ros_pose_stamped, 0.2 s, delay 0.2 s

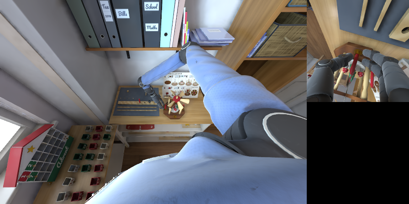R 654 -363 74, -32 -43 -85, 93 -29 -21, 25, tips 0 -25 177, 15 23 178, -15 23 178. Base. Head -23 53. Camera 127 -36 974, 55 -23 -80, -39 -92 0
pose: {position: {x: 0.6545, y: -0.3631, z: 0.0741}, orientation: {x: 0.757, y: 0.592, z: -0.268, w: 0.072}}
gripper: {position: 0.0254}
thumb: {thumb_x: 0.0000, thumb_y: -0.0250, thumb_z: 0.1765}
index: {index_x: 0.0152, index_y: 0.0228, index_z: 0.1781}
middle: {middle_x: -0.0152, middle_y: 0.0229, middle_z: 0.1780}
base: {forward: 0.0000, left: 0.0000, turn_left: 0.000}
head: {pan: -0.403, tilt: 0.926}

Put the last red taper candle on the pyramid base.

pose: {position: {x: 0.6837, y: -0.3014, z: 0.0807}, orientation: {x: 0.642, y: 0.729, z: -0.225, w: 0.078}}
gripper: {position: 0.0262}
thumb: {thumb_x: 0.0000, thumb_y: -0.0253, thumb_z: 0.1765}
index: {index_x: 0.0152, index_y: 0.0232, index_z: 0.1782}
middle: {middle_x: -0.0152, middle_y: 0.0232, middle_z: 0.1779}
head: {pan: -0.401, tilt: 0.925}
